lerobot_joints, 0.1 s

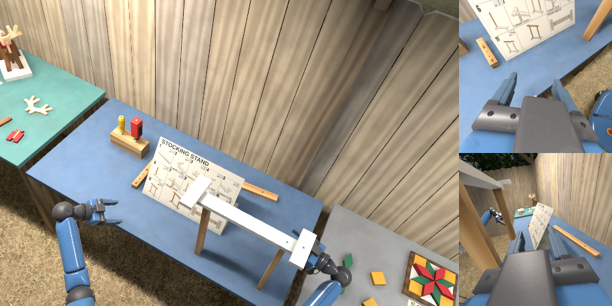R joints 30 48 70 96 -94 -64, 684 -303 284, 39 92 6, 92 -40 3, 49. L joints 36 38 85 57 -103 -72, 640 397 126, 56 -61 -57, -80 -57 -18, 74. Torso joints 492. Base. Camera -49 -56 1544, 64 5 -77, 25 -96 15
{"right_j1.pos": 29.5, "right_j2.pos": 47.7, "right_j3.pos": 69.5, "right_j4.pos": 95.9, "right_j5.pos": -93.9, "right_j6.pos": -64.2, "right_grip.pos": 52, "left_j1.pos": 36.0, "left_j2.pos": 37.8, "left_j3.pos": 85.1, "left_j4.pos": 57.1, "left_j5.pos": -103.3, "left_j6.pos": -71.7, "left_grip.pos": 79, "t1.pos": 491.8, "forward.pos": 0.0, "left.pos": 0.0, "turn_left.pos": 0.0}

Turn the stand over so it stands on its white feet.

{"right_j1.pos": 30.5, "right_j2.pos": 47.5, "right_j3.pos": 69.3, "right_j4.pos": 94.8, "right_j5.pos": -96.7, "right_j6.pos": -62.7, "right_grip.pos": 70, "left_j1.pos": 34.4, "left_j2.pos": 38.8, "left_j3.pos": 83.3, "left_j4.pos": 59.1, "left_j5.pos": -103.8, "left_j6.pos": -71.5, "left_grip.pos": 70, "t1.pos": 491.8, "forward.pos": 0.0, "left.pos": -0.1, "turn_left.pos": 0.0}
